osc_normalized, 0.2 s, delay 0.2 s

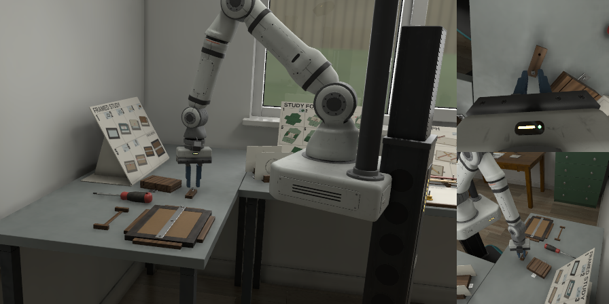R 482 94 35, -1 1 -100, 70 72 0, 21. Base. Camera -292 1182 450, 50 -84 -22, -85 -52 5

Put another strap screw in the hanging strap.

[0.001, 0.000, 0.003, 0.000, 0.000, 0.000, 1.00, 0.000, 0.000, 0.000]
